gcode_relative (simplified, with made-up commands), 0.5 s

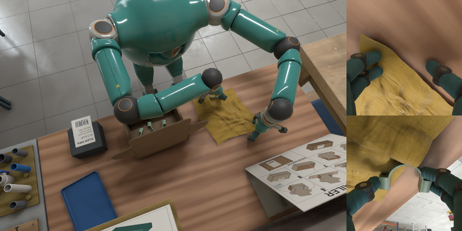R 369 141 810, -18 29 -94, -84 -55 -1, 58, tips 0 -40 145, 12 29 146, -12 41 147. L 587 240 797, -1 1 -100, 64 -77 -1, 59, tips 0 38 146, 12 -38 146, -12 -37 146. Base. Camera 715 -179 1646, -33 13 -93, 33 94 1

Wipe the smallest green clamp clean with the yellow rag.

T1 G91 G1 X61.7 Y30.6 Z8.5 A-10.3 B-7.2 C4.9 S43.2
T2 G91 G1 X0.0 Y0.0 Z0.0 A0.0 B0.0 C0.0 S63.0
T2 M100 (middle) 0.0 -1.1 1.0
